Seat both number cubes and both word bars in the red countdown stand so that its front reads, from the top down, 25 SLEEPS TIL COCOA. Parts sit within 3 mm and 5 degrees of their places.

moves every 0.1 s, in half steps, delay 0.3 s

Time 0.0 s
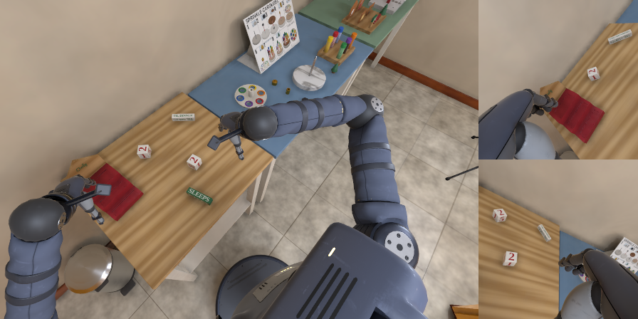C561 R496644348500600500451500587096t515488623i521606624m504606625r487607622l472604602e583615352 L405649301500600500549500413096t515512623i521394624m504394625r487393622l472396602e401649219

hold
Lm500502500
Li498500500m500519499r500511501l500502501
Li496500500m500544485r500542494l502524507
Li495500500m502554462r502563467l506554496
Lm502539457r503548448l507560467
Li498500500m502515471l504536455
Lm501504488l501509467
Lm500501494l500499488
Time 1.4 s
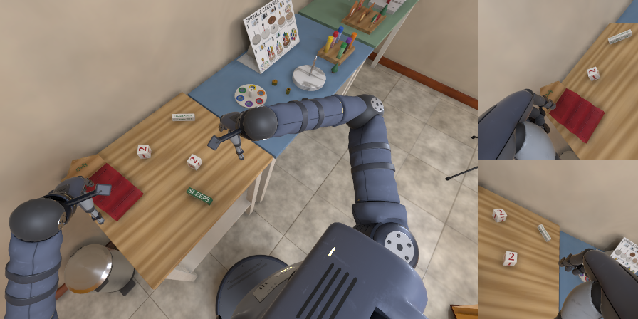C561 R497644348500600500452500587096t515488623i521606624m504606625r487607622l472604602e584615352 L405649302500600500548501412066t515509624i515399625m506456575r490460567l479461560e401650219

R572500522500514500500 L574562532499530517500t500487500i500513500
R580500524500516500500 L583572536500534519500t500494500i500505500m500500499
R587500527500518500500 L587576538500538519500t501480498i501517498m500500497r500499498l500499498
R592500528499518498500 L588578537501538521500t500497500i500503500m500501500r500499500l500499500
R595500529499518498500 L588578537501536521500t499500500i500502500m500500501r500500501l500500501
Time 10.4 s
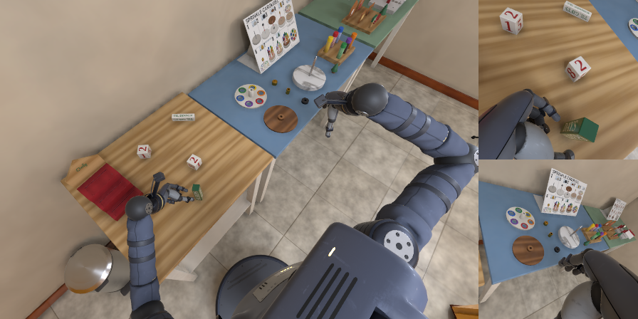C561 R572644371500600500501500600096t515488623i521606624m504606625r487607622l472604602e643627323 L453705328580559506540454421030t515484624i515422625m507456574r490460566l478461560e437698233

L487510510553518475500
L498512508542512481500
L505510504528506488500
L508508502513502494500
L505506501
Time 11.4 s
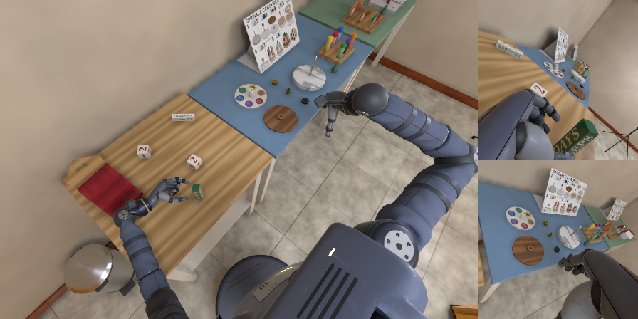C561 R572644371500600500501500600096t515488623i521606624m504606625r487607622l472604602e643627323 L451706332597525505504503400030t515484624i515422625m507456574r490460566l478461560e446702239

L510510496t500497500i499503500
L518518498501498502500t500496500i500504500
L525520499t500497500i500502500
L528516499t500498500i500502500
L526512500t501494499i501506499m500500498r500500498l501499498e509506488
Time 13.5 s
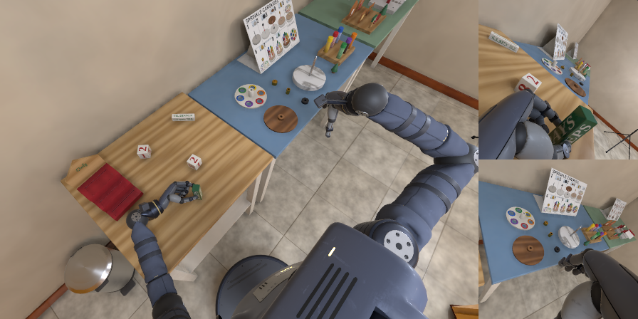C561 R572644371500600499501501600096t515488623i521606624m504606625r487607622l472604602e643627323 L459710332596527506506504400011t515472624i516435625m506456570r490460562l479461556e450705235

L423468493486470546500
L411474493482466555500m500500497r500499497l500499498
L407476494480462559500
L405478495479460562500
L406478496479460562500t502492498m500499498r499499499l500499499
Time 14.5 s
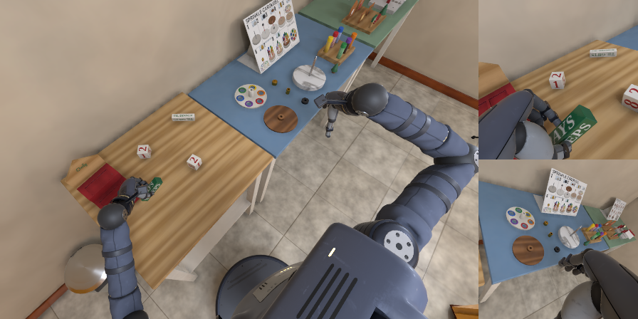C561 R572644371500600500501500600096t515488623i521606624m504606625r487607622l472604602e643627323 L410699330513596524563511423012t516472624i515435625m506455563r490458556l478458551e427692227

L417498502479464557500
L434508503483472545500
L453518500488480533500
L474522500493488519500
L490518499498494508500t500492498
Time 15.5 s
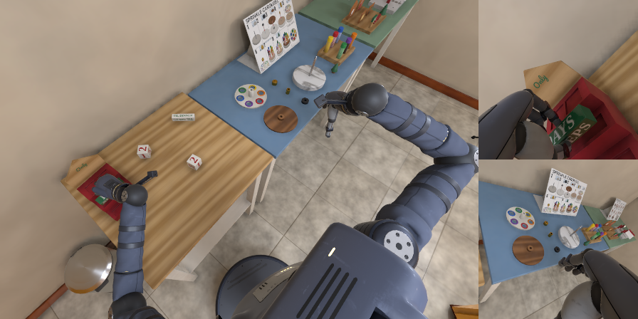C561 R572644371500600500501500600096t515488623i521606624m504606625r487607622l472604602e643627323 L383701329454589500574538445012t516472624i515435625m506455563r490457556l478458551e426688237

L489516505488502503500
L490518506492502502500
L495516503
L500514500
L503510501
L502506503
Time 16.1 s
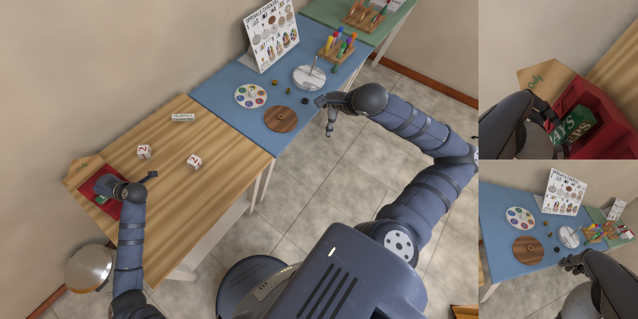C561 R572644371500600499501501600096t515488623i521606624m504606625r487607622l472604602e643627323 L381704330452588495573536441012t516472624i515435625m506455563r490457556l478458551e426688239

L503504505
L503502505502500496500
L501502502504500495500
L502502499507500496500
L501504497507500496500
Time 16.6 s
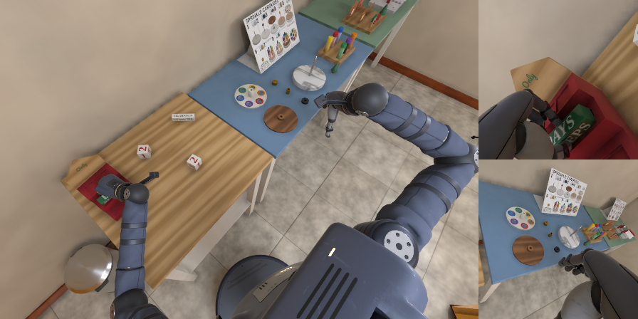C561 R572644371500600500501501600096t515488623i521606624m504606625r487607622l472604602e643627323 L382706331453588496573536442012t515471624i515435625m506455563r490457556l478458551e427688239

L501502497502500496500
L502502496498500497500
L501502497494500494500
L497500499492500491500
L497500499t500494499
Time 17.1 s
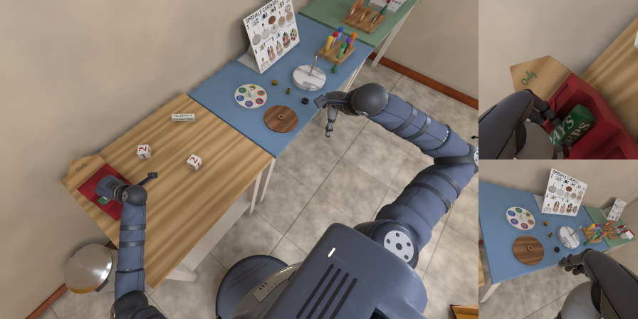C561 R572644371500600500501500600096t515488623i521606624m504606625r487607622l472604602e643627323 L382707331456590499574535443011t515471624i515434625m506455563r490457556l478458551e427689238

hold
hold
Lt500495499i501507499
L501500497t500498500i500502500
Lt500501500i500499500
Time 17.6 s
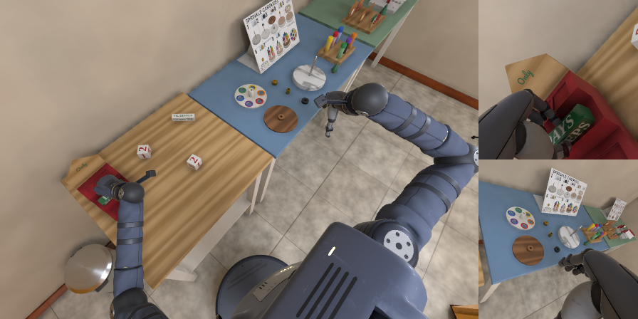C561 R572644371500600499501501600096t515488623i521606624m504606625r487607622l472604602e643627323 L382707331460592496576530442011t515471624i515434625m506455563r490457556l478458551e427688239

Lt500503500i500498500
Lt500504500i500497500
hold
hold
hold
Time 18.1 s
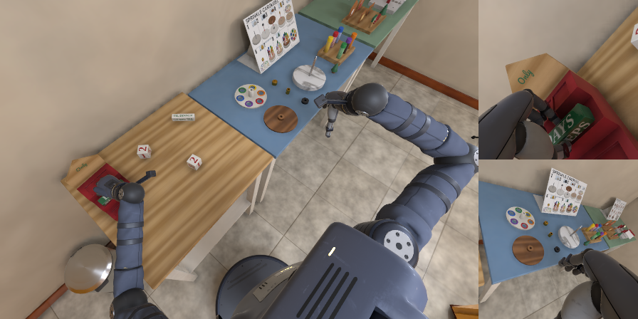C561 R572644371500600499501501600096t515488623i521606624m504606625r487607622l472604602e643627323 L382707330460592496576530442015t515473624i515431626m506455563r490457556l478458551e427688239

hold
hold
L502490499
L505478497
L505462497e488486503
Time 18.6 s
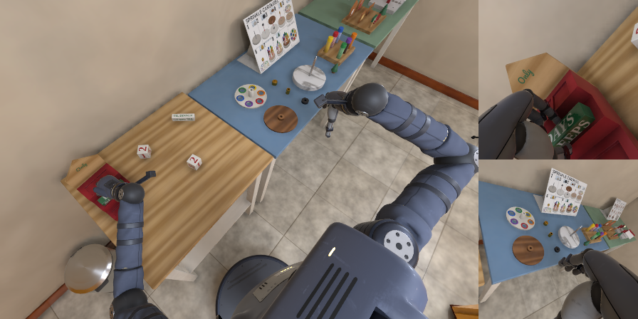C561 R572644371500600500501500600096t515488623i521606624m504606625r487607622l472604602e643627323 L382707330460592496576530442018t515475624i515429626m506455563r490457556l478458551e427688239

L505452497t500501500i500501500m500501503r500501502l500501501
L502454496t500502500m500501506r500504504l500501504
L503464498499500498500i500500499m500500506r500501505l500501503
L502480499i500499500m500500506r500501503l501501505
Lt500501500m500500502r500499504l501501504
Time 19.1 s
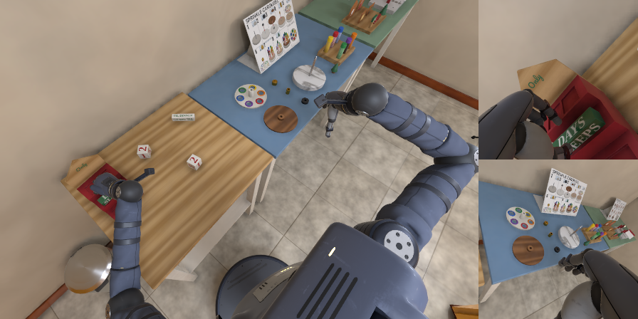C561 R572644371500600500501500600096t515488623i521606624m504606625r487607622l472604602e643627323 L383698329460592496575530442017t515475624i515430626m506456565r490458557l478459552e424685240

Lm500500502l501501504
Lm500500502r500500503l500500502
B500500499
Lm500500502r500500502l500500501 B503500492
Lm500500502r500501501 B508500479
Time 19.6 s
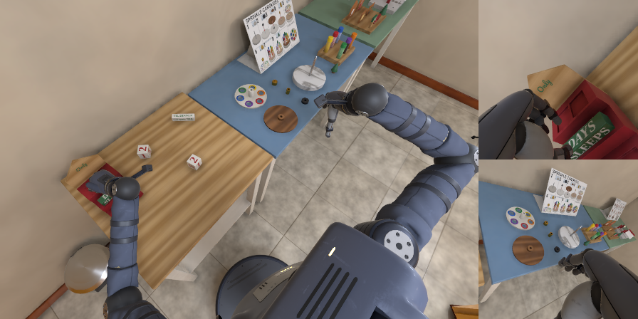C561 R572644371500600499501501600096t515488623i521606624m504606625r487607622l472604602e643627323 L383694329461592495576529442020t515477624i515429626m507456571r490459563l479461559e424684241

L500500504r500501501 B513500465
R503502505500502500500 B517499452
L503500505 B520499441
L505500504 B523499434
R503500498 B525498430
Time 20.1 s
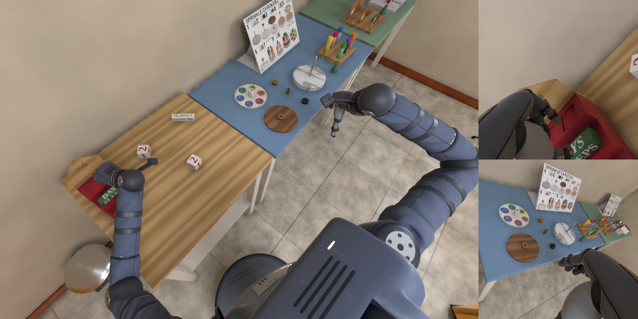C561 R580644371500600500509500600096t515488623i521606624m504606625r487607622l472604602e650627317 L389694344461592499571529436020t515477624i515429626m507457574r490460566l478461560e423684257

B526498428
B525498432
B523499438
B520499445
R498498497 L498498497 B516499454
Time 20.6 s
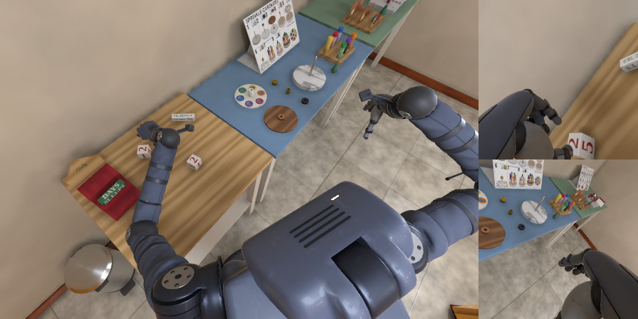C561 R612644368500600500535500594096t515488623i521606624m504606625r487607622l472604602e664627297 L421694392462592509552529420020t515477624i515429626m507457574r490460566l478461560e430684299

L498498497 B512499467
R497498499 L497498495 B507500482
hold
R495498499 L493500497
hold
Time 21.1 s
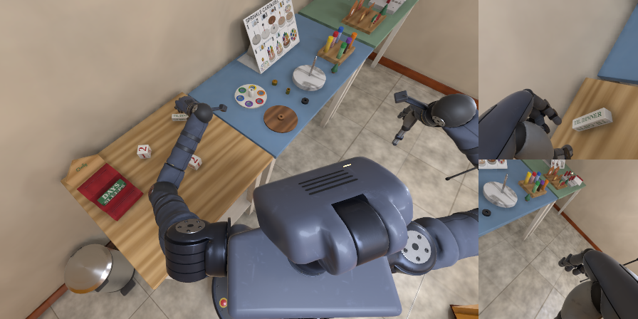C561 R632644361500600500551500586096t515488623i521606624m504606625r487607622l472604602e670627284 L448694419463592515537529412020t515477624i515429626m507457574r490460566l478461560e439684322

hold
hold
L497508514493506504500t500504500i500497500
L490518525485514507500t500507500i500494500
L482530544475524513500
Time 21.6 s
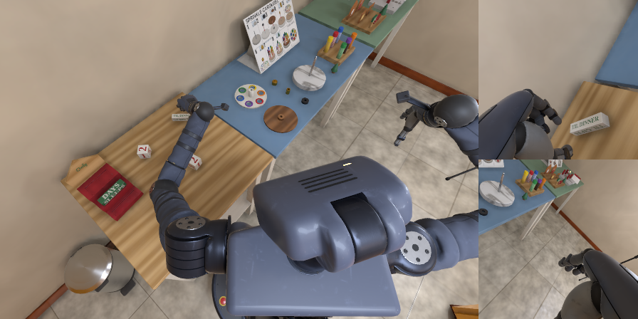C561 R631644361500600500551500586096t515488623i521606624m504606625r487607622l472604602e670627285 L447694419464592515537529412020t515477624i515429626m507457574r490460566l478461560e439684322

L477540561467532518500
L477546561465532516500
L477546551472528515500
L482534532483520510500
L488522515493510504500
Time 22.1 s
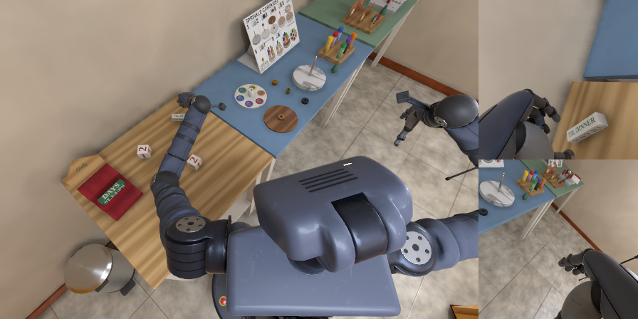C561 R631644361500600500551500586096t515488623i521606624m504606625r487607622l472604602e670627285 L442703431454589501513508401029t515484624i515423626m507456574r490460566l478461560e442676331

L495510503498504501500
hold
L500500500
hold
L500502500
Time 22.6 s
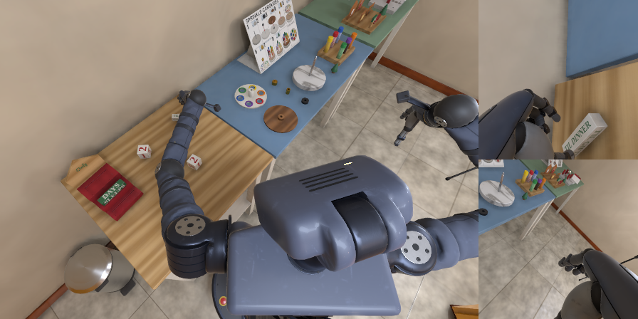C561 R631644361500600500551500586096t515488623i521606624m504606625r487607622l472604602e670627285 L439709435450586498503500400029t515484624i515423626m507456574r490460566l478461560e444673334

L497508499
L495516499t500499500i500501500
L493528500t500494500i500505499m500500499l501500499
L490536499499500498500t500496500i500504500m499500500l501500500
L486536499i500503500
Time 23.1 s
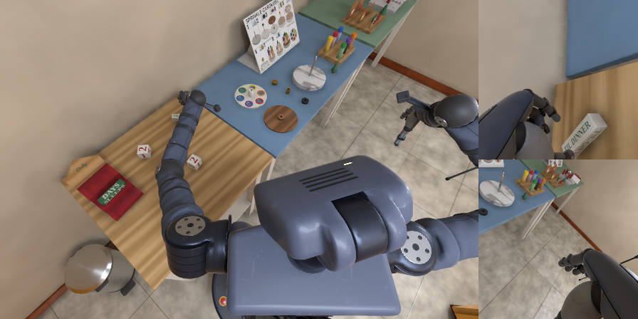C561 R631644361500600500551500586096t515488623i521606624m504606625r487607622l472604602e670627285 L439710435450586499503500400029t515484624i515423626m507456574r490460566l478461560e444674334

L484530500t501493499i501507499m500500498r500500498l500500498
L487524498t500494500i500507500m500500501r500500501l499500500
L492516498t500492500i500504500r500500501l500500501
Lt499498501i499503501l500500501
Lt500498500i500504500
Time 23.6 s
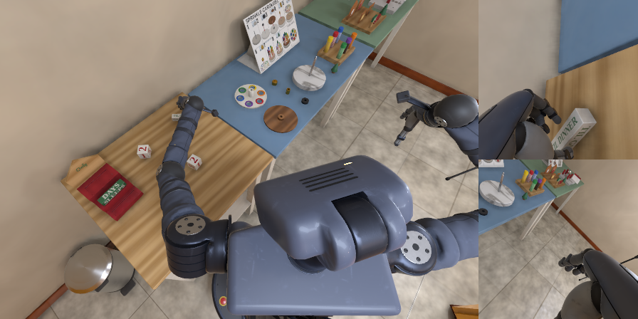C561 R631644361500600500551500586096t515488623i521606624m504606625r487607622l472604602e670627285 L435719435450587498503500400018t516476624i516430625m506457573r490460565l479461559e445676333

L500500500i500502500
Lt501493498i501507498m500500498r500500498l500500499
Lt501488497i502512496m500500497r500500497l501500497
Lt501486497i502514496m500500497r500500497
L500498500t501486496m500500497r500500497l501499497
L500492500m500500497r500500497
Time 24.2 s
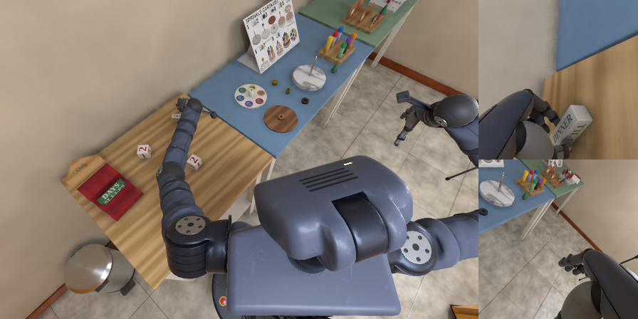C561 R631644361500600500551500586096t515488623i521606624m504606625r487607622l472604602e670627285 L435720435450587498503500400011t515472624i516435625m506457573r490460564l479461558e445676333

L502484499502498499500m500500497r500500497l500500498
L505472492507494496500m500500497r500500497l500500498
L511464487514486489500
L520462479524476481500m500500497r500499497l500499498
L526464470534466475500
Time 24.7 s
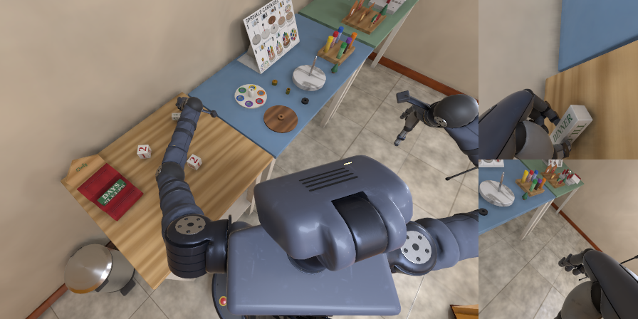C561 R631644361500600500551500586096t515488623i521606624m504606625r487607622l472604602e670627285 L435717435452588499505502400010t515471624i516435625m506457568r490460560l479460554e443676332

L531470462541460471500m500500497l500499498
L536476459543456467500m500499498r499499499e502548454
L539482457545454466500e515548456
L539486457545454466500
L538490458545454466500m500499499r500498499l500499499
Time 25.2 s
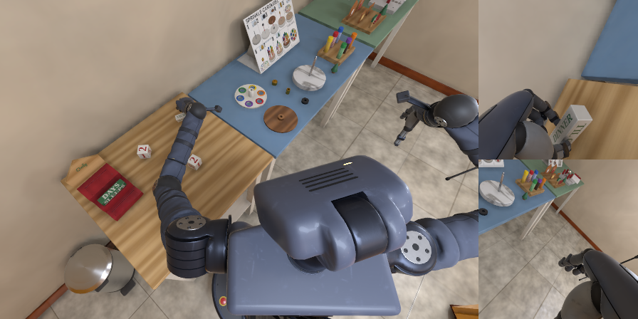C561 R631644361500600500551500586096t515488623i521606624m504606625r487607622l472604602e670627285 L445708426475595520545530416010t515471624i516435625m506456564r490459557l478459551e441686322

L540494459545454466500
L542498458545456466500
L542500458545456466500
L542502458545454466500e559534466
L543506460545454466500e530518480
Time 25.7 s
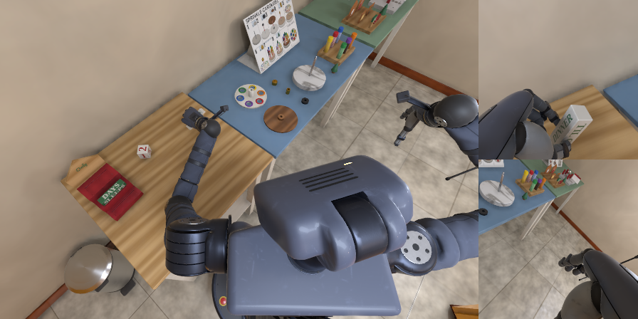C561 R631644361500600500551500586096t515488623i521606624m504606625r487607622l472604602e670626285 L455705416489586550581536455011t515471624i516435625m506455563r490457556l478458551e453700309

L544512461545454466500e511508491
L543514462543456467500e523508491
L538520467537462473500e543512486
L531524474530470477500e546514483
L521526485519482486500
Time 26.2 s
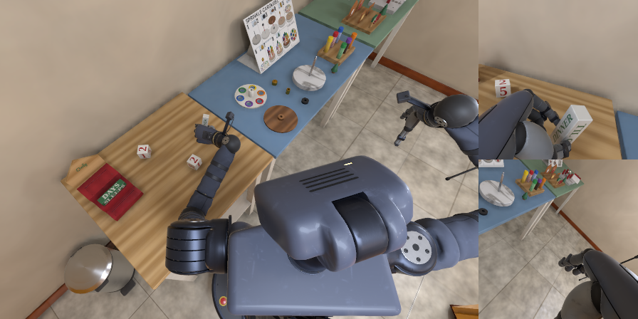C561 R631644361500600500551500586096t515488623i521606624m504606625r487607622l472604602e670627285 L466706406486562577599514507011t515471624i516435625m506455563r490457556l478458551e462706303

L511526491509490492500
L503520498
L500514500
hold
hold
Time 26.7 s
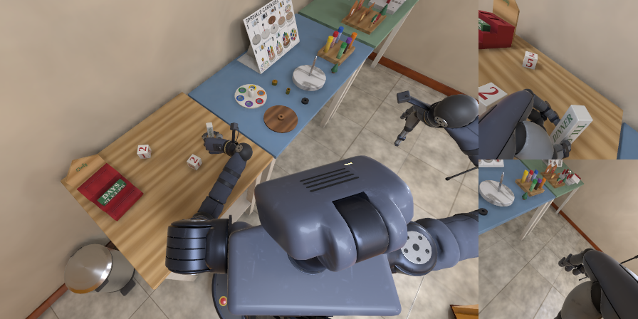C561 R631644361500600500551500586096t515488623i521606624m504606625r487607622l472604602e670627285 L471712402480550584597499524011t515471624i516435625m506455563r490457556l478458551e470708299

hold
hold
L500510500t500494498i500507498
L500512500t499500500i500500501
Lt499501500i500498500
Lt499502500i500498500
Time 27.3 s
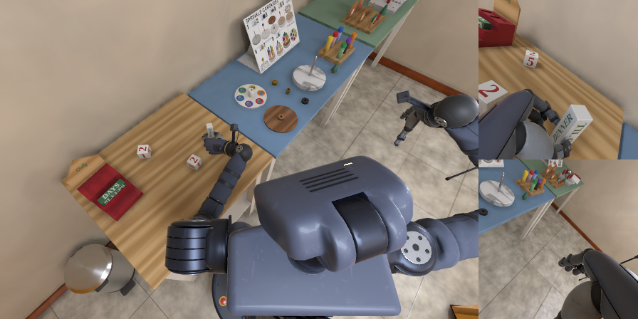C561 R631644361500600500551500586096t515488623i521606624m504606625r487607622l472604602e670627285 L471712402480550584597499524011t516471624i516435625m506455563r490457556l478458551e470708299

L498502501500500500500t500503500i500497499
Lt500505500i500496500m500501503r500501502l500501501
Lt500505500m500501506r500503503l501503503
L501498497m500500506r500501505l500502504
L501494495i499499500m500500506r500501504l500500505
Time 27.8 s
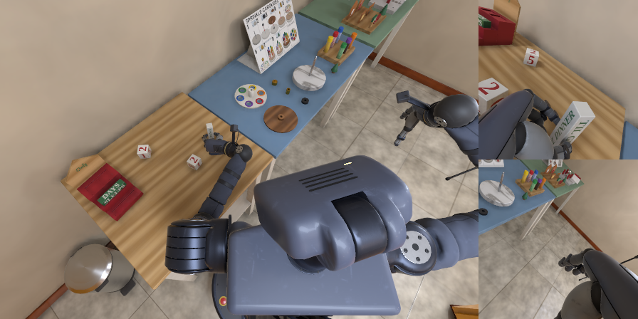C561 R631644361500600500551500586096t515488623i521606624m504606625r487607622l472604602e670627285 L471714402480550584597499524017t516475624i516430625m506455563r490457556l478458551e470708299

L502490487t499504501i499496500m500501505l501501505
L503482477500502500500t500506501i500494500m500501504r500500502l501501504
L502472468502508499500t500505500i500495500m500500502r500500502
L489468462504520500500m500500501r500500502
L476470461505534501500m500500501r500500502l500500501e417500441
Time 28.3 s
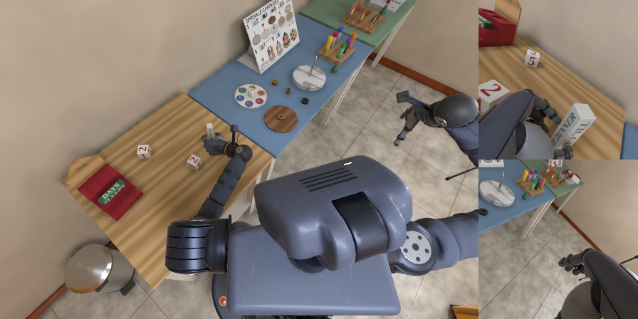C561 R631644361500600500551500586096t515488623i521606624m504606625r487607622l472604602e670627285 L471712400480551584597499524024t515480624i515426626m506456572r490459562l478461558e469709297

L461472467509550499500r500500502e377484425
L455476476511562498500r500500502e350462416
L454482486510570496500e336432420
L460486496510572494500e337402436
L465490508510572494500e353382459
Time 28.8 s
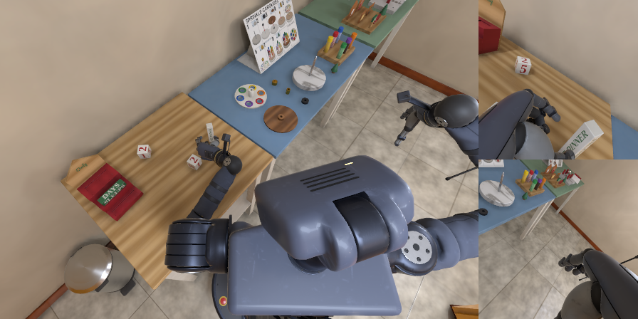C561 R631644361500600500551500586096t515488623i521606624m504606625r487607622l472604602e670627285 L466704391508546588600498492030t515484624i515422626m506457574r490459565l478461560e443706280

L467496515509572492500e378376485
L471500522508568490500e405384513
L477502528506564491500
L481506530505554492500
L482508532503544493500
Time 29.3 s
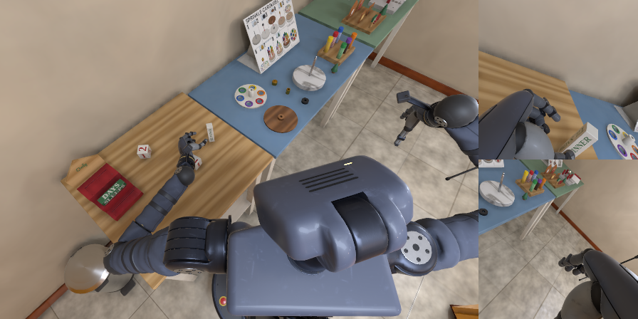C561 R631644361500600500551500586096t515488623i521606624m504606625r487607622l472604602e670627285 L459701391565536567572497431030t515484624i515422626m506457574r490460566l478461560e407677272

L488510533501540495500
L489510535501540495500
L496514535501538495500
L505518532500534496500
L512516523501524497500
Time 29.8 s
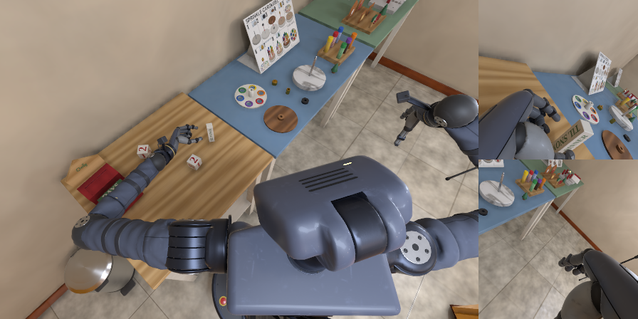C561 R631644361500600500551500586096t515488623i521606624m504606625r487607622l472604602e670627285 L457703399592528527529496404030t515484624i515422626m506457574r490460566l478461560e402661291

L513510513500512500500
L508506505500504500500
hold
hold
hold
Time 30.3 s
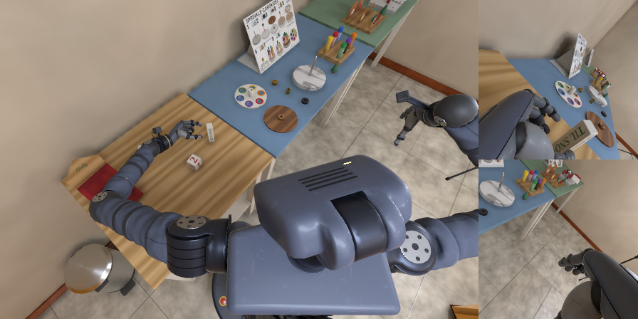C561 R631644361500600500551500586096t515488623i521606624m504606625r487607622l472604602e670627285 L459706403596526509510496401030t515484624i515422626m506457574r490459566l478461560e407664303

L504506500
L509512499t500497500i500503500
L517518501500498500500t500496500i500505500m500500499r500500499
L523520503t500497500i500503500m500500501r500501500
L527518502t500498500i500503500m500500501
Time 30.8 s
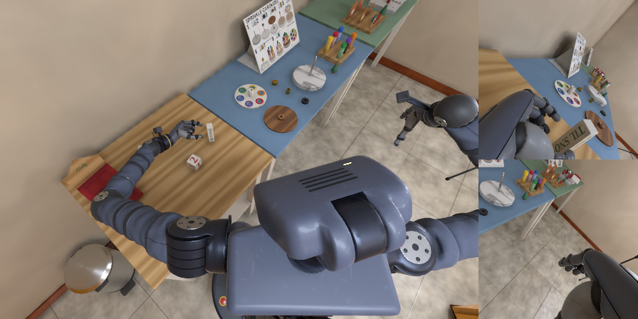C561 R631644361500600500551500586096t515488623i521606624m504606625r487607622l472604602e670627285 L460707403596525509510496401030t515484624i515422626m506457574r490460566l478461560e408665303

L527514502501500502500t500494499i500507499m500500498r500500498l501500498
L522508501t500494500i500506500m500499500r500499500l501500500
L513504502t500491500i500505500m500500501
L507502500t500498501i500504500m500500501l500500501
Lt500498500i500505500r500500501
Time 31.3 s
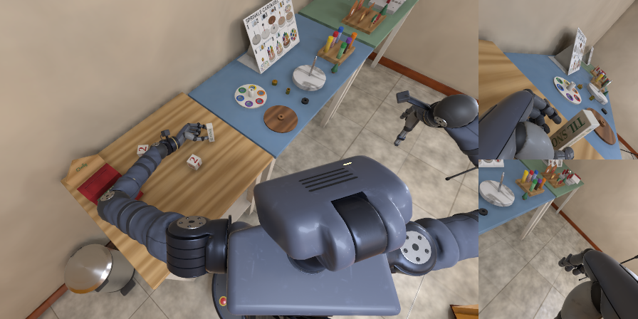C561 R631644361500600500551500586096t515488623i521606624m504606625r487607622l472604602e670627285 L466712404596526509511497401019t515478624i515430625m506457573r490460565l479461559e410668304

Lt499500500i500502500
Lt500495499i500505499m500500499r500500499l500500499
Lt501492498i501507498m500500497r500500497l501500497
Lm500500497
Lt501491498i501509498m500500497r500500497l501500497
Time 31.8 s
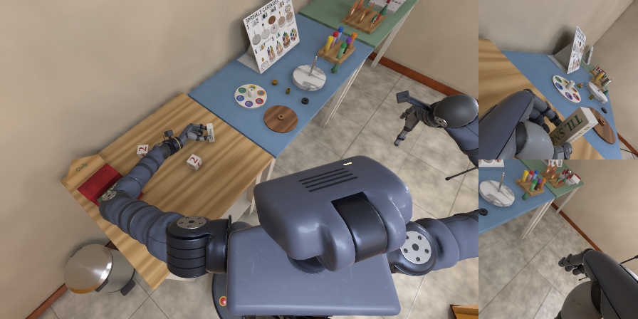C561 R631644361500600500551500586096t515488623i521606624m504606625r487607622l472604602e670627285 L467712404596526510511497401013t515474624i515434626m506457574r490460566l479461560e410669304

Lm500500497r500500497
L500498500m500500497r500500497l500500498
L500492500m500500497r500500497l500500498
L497484499501502502500
L486474492506508506500m500500497r500499497l500499498
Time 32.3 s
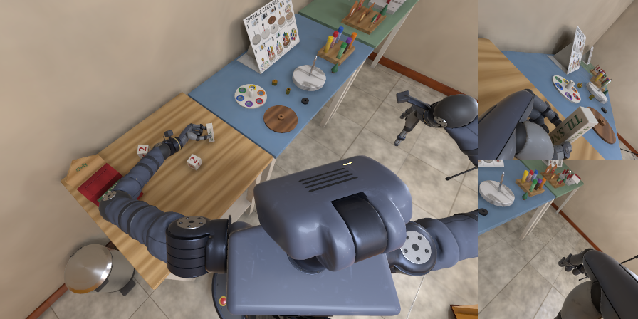C561 R631644361500600500551500586096t515488623i521606624m504606625r487607622l472604602e670627285 L467712404596526510511497401011t515472624i515435626m506456569r490460561l479461555e410669304

L469466484513516511500
L446464472523530519500m500500497l500499498
L428468462531540528500m500499498r499499499
L418472454536548532500
L416478446540552534500
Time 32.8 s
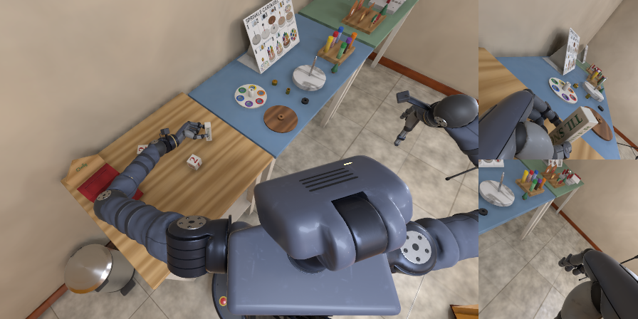C561 R631644361500600500551500586096t515488623i521606624m504606625r487607622l472604602e670627285 L461705400594534500498507400011t515472624i515435626m507456565r491459557l479460552e407663303

L420482441541554536500m500499499r500499499l500499499
L423484435541554536500
L427486430541554536500
L430488428541554536500
L432490424542556538500
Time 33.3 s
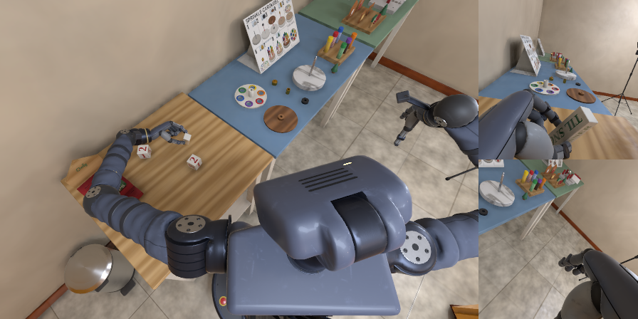C561 R631644361500600500551500586096t515488623i521606624m504606625r487607622l472604602e670627285 L438701384572566479447532422012t515472624i515435626m507455563r490458556l478459551e404655304

L436492422542556538500
L438494418539554537500
L441496414539554537500
L443500411541554536500
L446502409541554536500
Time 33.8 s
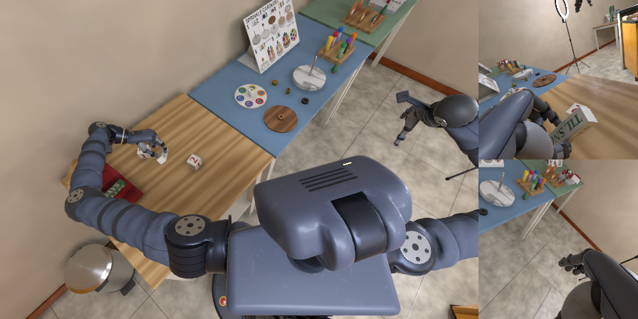C561 R631644361500600500551500586096t515488623i521606624m504606625r487607622l472604602e670627285 L420699366536592483410529467012t515472624i515435626m507454562r490458556l478459551e398645295

L449506405541554536500
L451508401540554534500
L458514401537552534500
L463520405536548532500
L472524423529538524500
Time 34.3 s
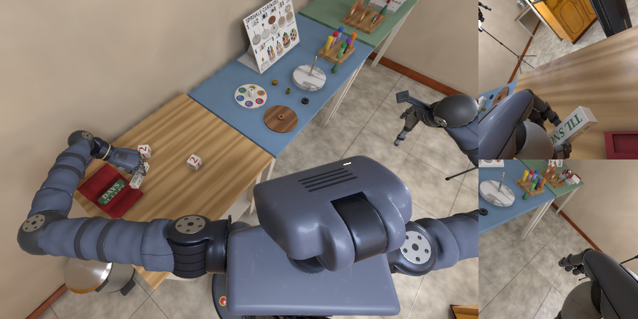C561 R631644361500600500551500586096t515488623i521606624m504606625r487607622l472604602e670627285 L401701339497599516404493527012t515472624i515435626m507454562r490458556l478459551e394626270

L478528445520526518500
L487528471511514510500
L495520489502506503500
L499510498500502500500
L500504500
